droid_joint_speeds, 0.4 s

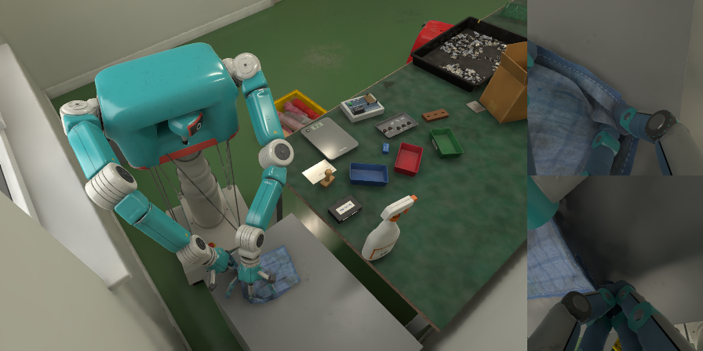R joints 101 13 -139 70 12 17 -23, 515 -8 670, 8 46 -89, -93 -29 -23, 0, tips 0 -4 124, 6 0 128, 0 4 127, -7 0 128. L joints 63 10 -57 50 -136 52 31, 630 11 670, 45 -26 -85, 81 -28 51, 0, tips 0 9 125, 75 0 122, 0 -3 127, -75 0 122. Torso joints 345. Camera 1002 -49 1756, -58 22 -79, 41 91 -5

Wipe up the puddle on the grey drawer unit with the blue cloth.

[0.00, 0.00, 0.00, 0.00, 0.00, 0.00, 0.00, 1.00, 0.000, 0.000, 0.000, 0.000, 0.000, 0.000, 0.000, 0.000, 0.000, 0.000, 0.000, 0.000, 0.00, 0.00, 0.00, 0.00, 0.00, 0.00, 0.00, 1.00, 0.000, 0.000, 0.000, 0.000, 0.000, 0.000, 0.000, 0.000, 0.000, 0.000, 0.000, 0.000, 0.000]
